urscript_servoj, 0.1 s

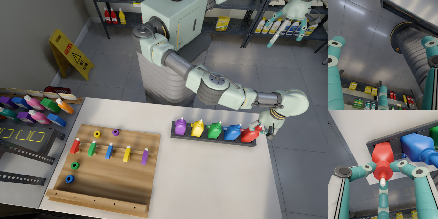R joints 92 8 -100 50 -114 101 19, 638 -77 162, 0 0 -100, -99 16 0, 28, tips 0 -22 145, 19 11 146, -19 12 145. L joints 126 39 -98 99 -104 125 -73, 451 201 416, 0 0 -100, 0 -100 0, 142, tips 0 82 147, 71 -41 147, -71 -41 147. Torso joints 460. Base. Camera 526 -591 879, -34 34 -88, 72 69 -1
servoj([1.6113, 0.1428, -1.7399, 0.8745, -1.9820, 1.7693, 0.3381]) # right
rq_move(205) # right
set_thumb([0.000, -0.022, 0.145]) # right
set_index([0.019, 0.011, 0.146]) # right
set_middle([-0.019, 0.012, 0.145]) # right
servoj([2.1983, 0.6775, -1.7133, 1.7193, -1.8170, 2.1790, -1.2803]) # left
rq_move(0) # left
set_thumb([0.000, 0.082, 0.147]) # left
set_index([0.071, -0.041, 0.147]) # left
set_middle([-0.071, -0.041, 0.147]) # left
set_torso([0.460])
set_base([0.000, 0.000, 0.0000])

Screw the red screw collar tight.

servoj([1.5947, 0.1440, -1.7044, 0.8695, -2.0243, 1.7890, 0.8418]) # right
rq_move(231) # right
set_thumb([0.000, -0.004, 0.136]) # right
set_index([-0.006, -0.001, 0.131]) # right
set_middle([0.004, -0.004, 0.131]) # right
servoj([2.1983, 0.6773, -1.7137, 1.7182, -1.8171, 2.1790, -1.2812]) # left
